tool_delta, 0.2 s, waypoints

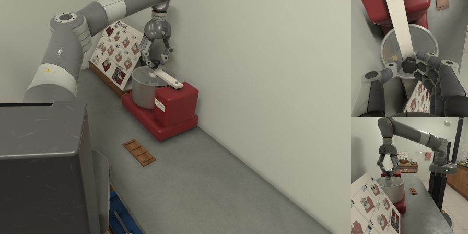R -40 418 1027, 0 100 1, -92 0 -38, 39, tips 0 -32 176, 30 26 178, 0 30 178, -30 25 178. Base. Camera 691, 7 57 82, 99 -12 0

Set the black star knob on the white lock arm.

R500500500501501489501t500499500i500501500m500502500r500501500 B500500500
